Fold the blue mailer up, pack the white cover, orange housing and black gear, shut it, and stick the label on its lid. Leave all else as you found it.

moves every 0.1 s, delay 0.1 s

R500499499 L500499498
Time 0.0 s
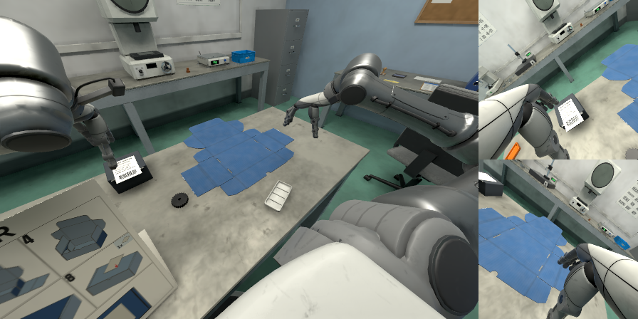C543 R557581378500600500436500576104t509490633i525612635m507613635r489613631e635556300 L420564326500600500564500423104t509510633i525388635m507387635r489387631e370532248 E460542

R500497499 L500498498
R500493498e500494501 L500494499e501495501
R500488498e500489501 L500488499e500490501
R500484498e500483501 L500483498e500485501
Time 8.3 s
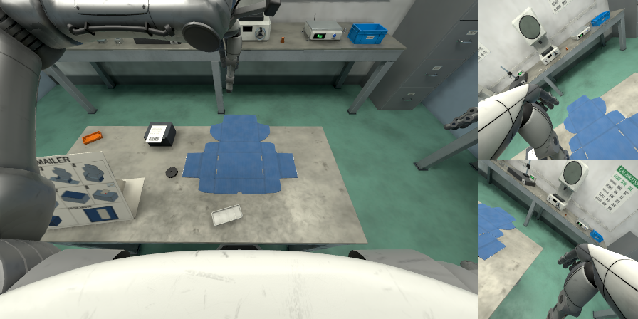C557 R640576309499600500500500600104t509490633i525612635m507613635r489613631e650550200 L493560356500600497500497400103t509508633i525389635m506389635r489388631e403524325 E500556

L445506492495499500500t502489500i500511500m500510500r500510500
L447506493494499500500t502491500i500509499m500511500r500511500
L448506492494499500500t501491500i500509500m500511500r500511500
L447506491495499500500t502490500i500510500m500511500r500511500
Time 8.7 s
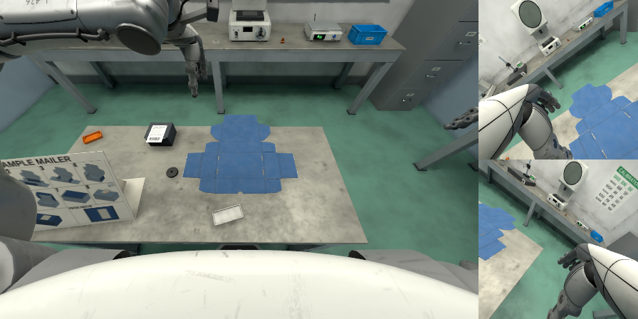C557 R641575309500600500500500600104t509490633i525612635m507613635r489613631e651550200 L470563352501599490502490401078t511496634i525402636m506402635r489401631e383526313 E500556

L445506491495499501500t502489500i500511500m500510500r500510500
L445507492494499501500t501497500i500505500m500505500r500505500
L446507492494499500500t500497500i500504500m500504500r500503500
L446507492495498500500t500501500i500501500m500501500
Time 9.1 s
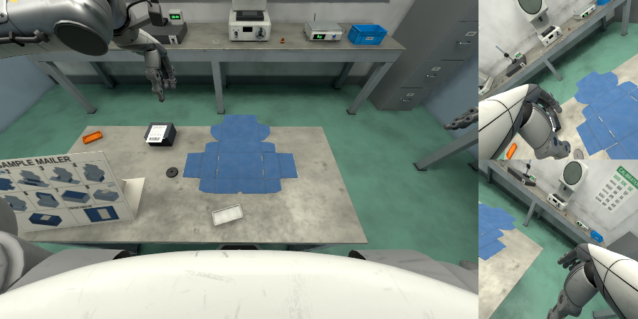C556 R641575309500600500500500600104t509490633i525612635m507613635r489613631e651550200 L450566349501599483503483401056t513485634i525414635m506413635r489413631e366527296 E500556

L446506492495498500500t501489499i500507499m500504499
L447506492495499500500t500499500i500501500m500501500r500501500
L447507491495499500500t500496500i500502500m500501500
L446507491495499500500t500503500i500497500m500499500
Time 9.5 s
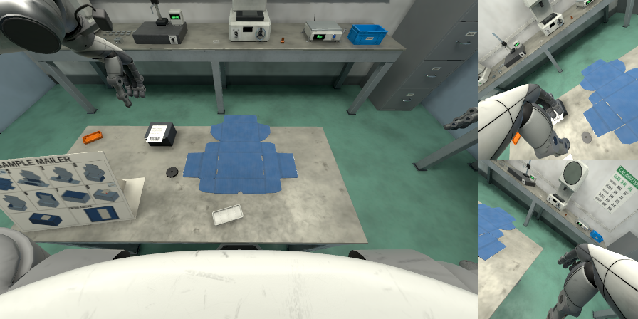C556 R641575309500600500500500600104t509490633i525612635m507613635r489613631e651550200 L427569346502597475505475403047t513481634i525418635m506417635r489415631e355526276 E500556

L446507492495499500500t500501500m500499500
L446507492495499500500
L447507492495499500500
L447506492496499501500
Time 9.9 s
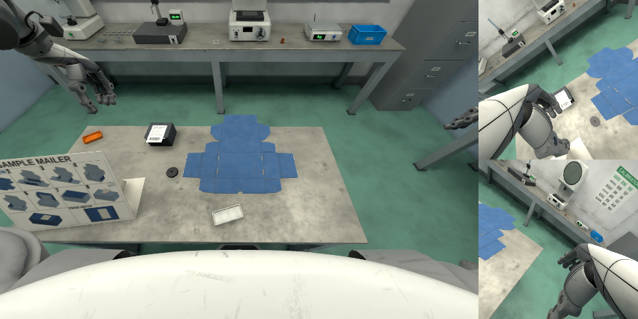C556 R641575309500600500500500600104t509490633i525612635m507613635r489613631e651550200 L404572342503595468506468405050t513482634i525416635m506416635r489415631e351523260 E500556

L447506491496499501500
L447507491495499500500
L447507492495499500500
L447507492495499501500
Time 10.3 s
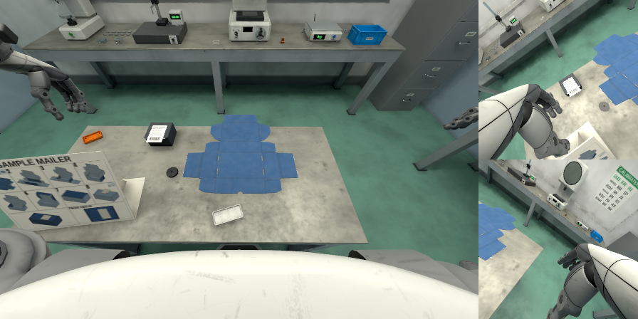C556 R641575309500600500500500600104t509490633i525612635m507613635r489613631e651550200 L378575338504592460507460409050t513482634i525416635m506416635r489415631e350520250 E500556

L447507491495499501500
L448507491495499501500
L453513488496499501500
L461522484497499501500
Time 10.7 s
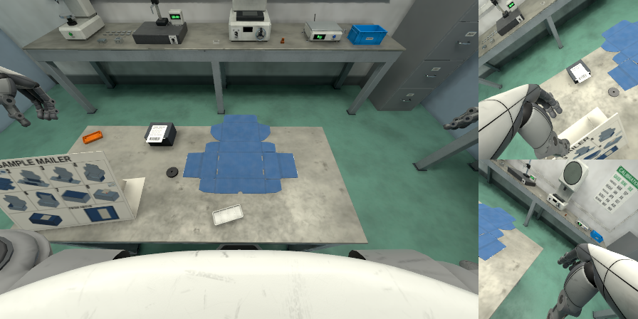C556 R641575309500600500500500600104t509490633i525612635m507613635r489613631e651550200 L355579335505588453508453412050t513482634i525416635m506416635r489415631e350520248 E500556

L477533478498500501500
L492538475
L500526483500500500500
hold
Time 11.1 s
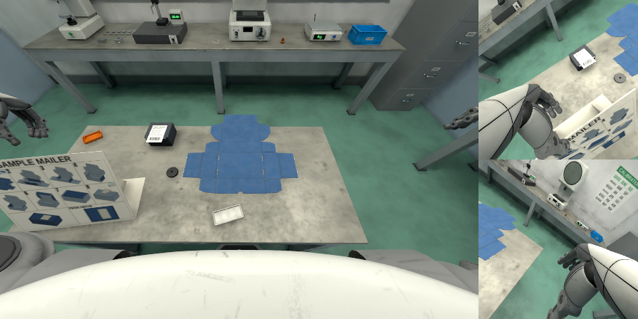C556 R641575309500600500500500600104t509490633i525612635m507613635r489613631e651550200 L344592326505587450509450414050t513482634i525416635m506416635r489415631e350519243 E500556

L502500499
L501499500
hold
hold
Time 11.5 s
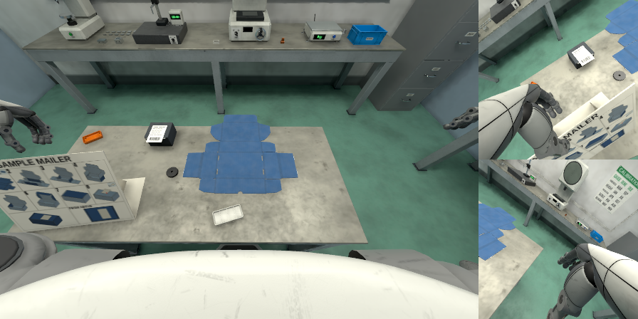C556 R641575310500600500500500600104t509490633i525612635m507613635r489613631e651550200 L344594325505587450509450414050t513482634i525416635m506416635r489415631e350519243 E500556

L500498498
hold
hold
hold
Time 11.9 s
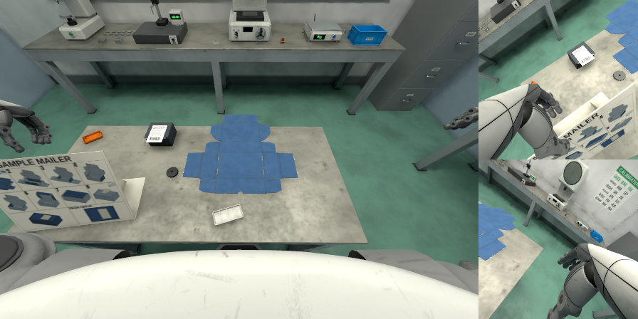C556 R641575310500600500500500600104t509490633i525612635m507613635r489613631e651550201 L344594325505587451509450414050t513482634i525416635m506416635r489415631e350518242 E500556

L490510492
L481520485500499500500
L484523483
L493522484
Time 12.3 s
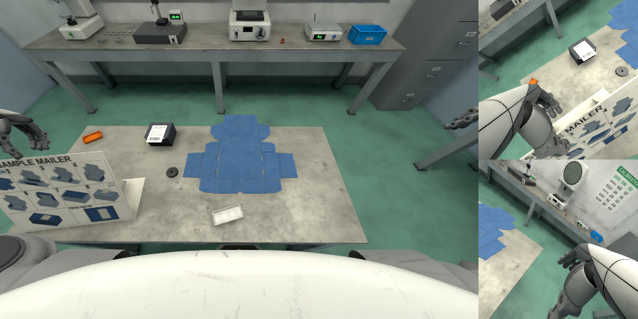C556 R641575309500600500500500600104t509490633i525612635m507613635r489613631e651550200 L340600321506587450509450414050t513482634i525416635m506416635r489415631e350518241 E500556

L499521485
L501519488
R501500499 L501512492
hold
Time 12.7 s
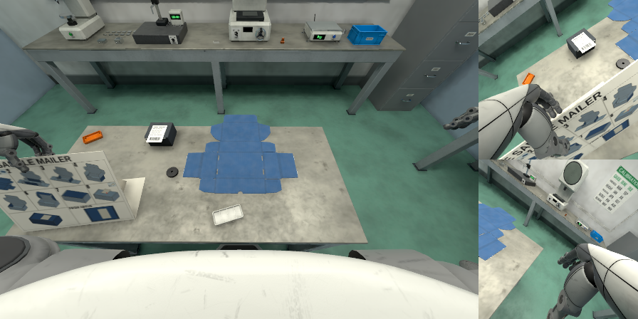C556 R641575310500600500500500600104t509490633i525612635m507613635r489613631e651550201 L339608317506587450509450414050t513482634i525416635m506416635r489415631e350518240 E500556

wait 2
Lt501497500i500503500m500503500r500504500
Lt501495500i500505500m500505500r500505500
Lr500505500
Lt501496500i500504500m500505500r500505500
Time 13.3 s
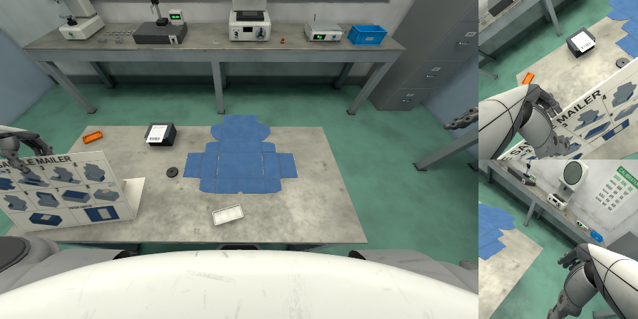C556 R641575310500600500500500600104t509490633i525612635m507613635r489613631e651550201 L339609316506587450509450414046t514480634i525418635m506418635r489418631e350517239 E500556

Lt501497500i500504500m500505500r500505500
Lt500497500r500505500
Lt500497500i500504500m500505500r500505500
Lt501497500i500504500m500504500r500505500
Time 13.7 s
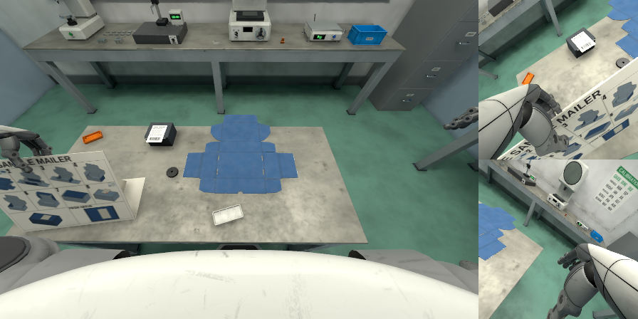C556 R641575310500600500500500600104t509490633i525612635m507613635r489613631e651550201 L339609316506587450509450414036t514476634i525423635m506424635r489424631e351517239 E500556

Lt501497500m500505500r500505500
Lt501496500i500504500m500505500r500505500
Li500504500m500505500r500505500
Lt501496500m500505500r500505500
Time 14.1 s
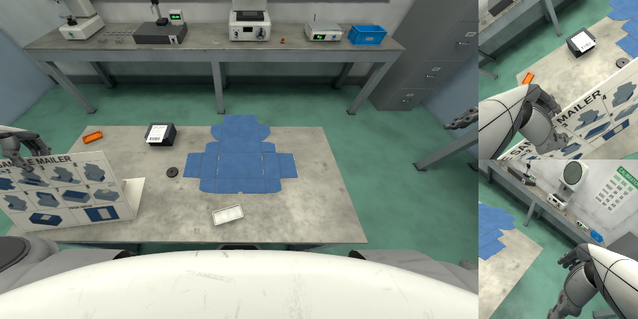C556 R641575310500600500500500600104t509490633i525612635m507613635r489613631e651550200 L339609316506587450509450414028t515473634i525427635m506429635r489430631e351517239 E500556

Lt501496500i500504500m500505500r500505500
Li500504500m500505500r500505500
Lt501496500i500504500m500505500r500505500
Li500504500m500505500r500505500
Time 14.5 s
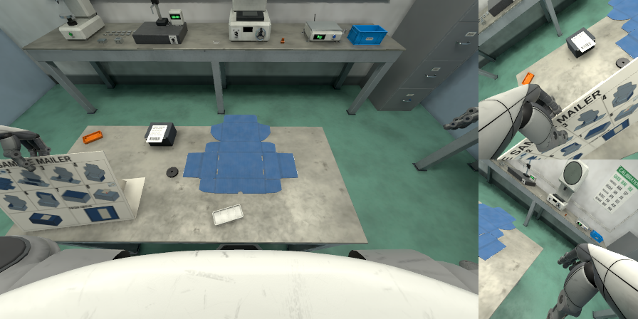C556 R641575310500600500500500600104t509490633i525612635m507613635r489613631e651550201 L339609316506587450509450414018t516468634i525432635m506436635r489436631e351517239 E500556

Lt501496500i500504500m500505500r500505500
Lt501496500i500504500m500505500r500501500
Li500504500m500505499
Lt501496500i500504500m500501499
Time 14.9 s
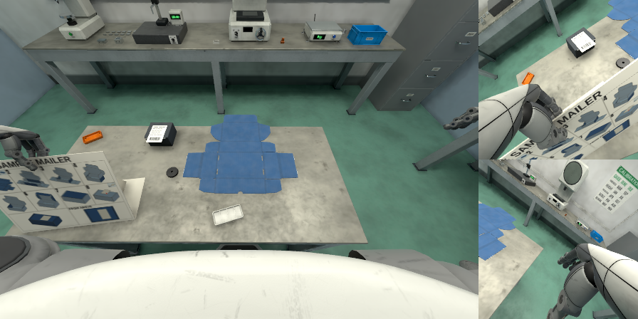C556 R641575310500600500500500600104t509490633i525612635m507613635r489613631e651550200 L339609316506587450509450414009t516464634i525437635m506441636r489442632e351517239 E500556

Li500504500
Lt501497500i500505500m500499500
Lt500501500i500503500r500501500
Lt501485495i498507497m500505498r500503499
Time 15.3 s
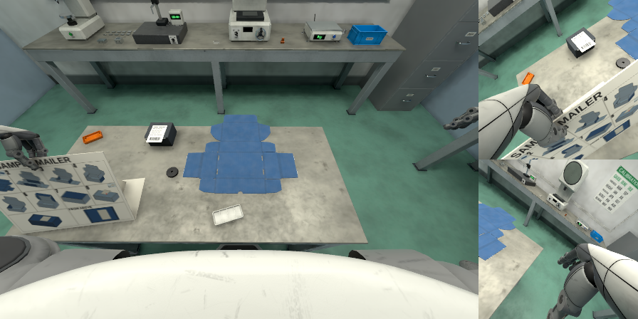C556 R641575310500600500500500600104t509490633i525612635m507613635r489613631e651550201 L339609316506587450509450414002t517460634i525442635m506442635r489441632e351517239 E500556

Lt504469485i497515492m499510495r500505498
Lt506458476i496522487m499513493r500507497
Lt505461477
Lt505461478i495522488m500513493
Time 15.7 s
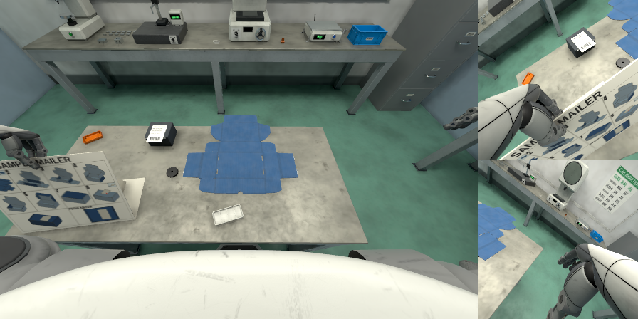C556 R641575310500600500500500600104t509490633i525612635m507613635r489613631e651550201 L339609316506587451509450414000t517457633i525444635m506443635r489443631e351517239 E500556

Lt505462478
Lt505462478
Lt505462478
Lt505462478
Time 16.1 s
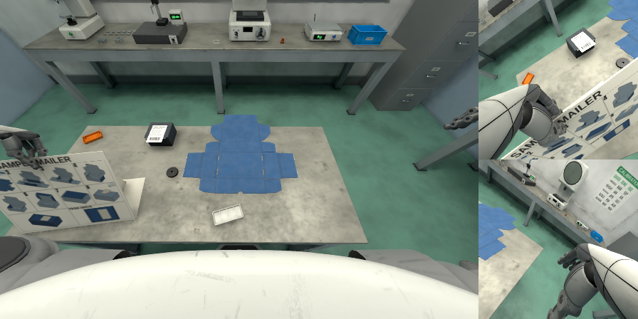C556 R641575310500600500500500600104t509490633i525612635m507613635r489613631e651550201 L339609316506587451509450414000t517457633i525444634m510444635r489444631e351517239 E500556

Lt505462478m496513493
Lt505462478
L501496499t505462478
L500490499t505462478
L500485499t505462478
L501483499t505462478
